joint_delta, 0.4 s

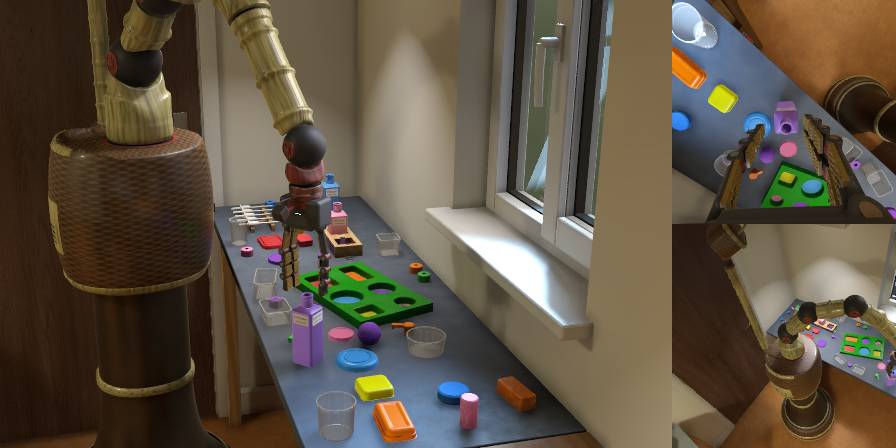R joints 69 40 28 76 0 36 -107, 260 -608 958, 0 0 -100, -61 79 0, 63. Torso joints 396. Camera -247 -2188 1633, 32 89 -32, 94 -34 0

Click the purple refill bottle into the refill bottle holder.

R497531512487500471504500
